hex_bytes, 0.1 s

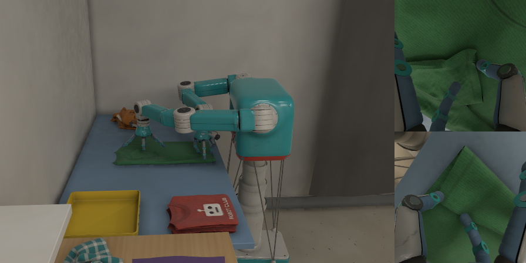R 55 759 1569, 0 100 0, -100 0 -9, 36, tips 0 -41 123, 97 0 107, 0 8 123, -98 0 106. L -235 756 1577, 1 100 -1, -9 1 100, 36, tips 0 41 123, 99 0 106, 0 -8 123, -98 0 106. Base. Camera 786, 2 38 92, 100 -4 0

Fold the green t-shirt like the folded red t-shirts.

7F97F77F8800800800B698008008008008008008008008008008008008007FD7F8800800800B63800800800800800800800800800800800800800800800
